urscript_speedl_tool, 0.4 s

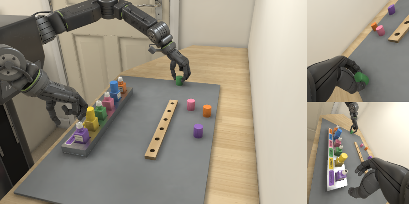R -225 363 551, -1 100 0, 87 0 49, 40, tips 13 13 104, 20 65 106, 6 66 105, -8 34 56, -18 33 50. L 93 462 976, 0 100 0, -90 0 44, 20, tips 13 -22 104, 20 -55 105, 5 -55 105, -8 -34 54, -18 -33 49. Base. Camera 499, -1 51 86, 100 3 0

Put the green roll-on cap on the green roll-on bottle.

speedl(in_tool([0.000, 0.000, 0.000, 0.00, 0.00, 0.00]), a=5) # right
rq_move(128) # right
set_thumb([0.000, 0.000, 0.000]) # right
set_index([0.000, 0.000, 0.000]) # right
set_middle([0.000, 0.000, 0.000]) # right
set_ring([0.000, 0.000, 0.000]) # right
set_little([0.000, 0.000, 0.000]) # right
speedl(in_tool([0.085, 0.031, -0.082, -0.01, 0.00, -0.22]), a=5) # left
rq_move(241) # left
set_thumb([0.000, -0.007, -0.006]) # left
set_index([-0.003, 0.010, -0.003]) # left
set_middle([0.000, 0.007, -0.004]) # left
set_ring([0.000, 0.000, -0.005]) # left
set_little([0.000, 0.000, -0.002]) # left
set_base([0.000, 0.000, 0.000])
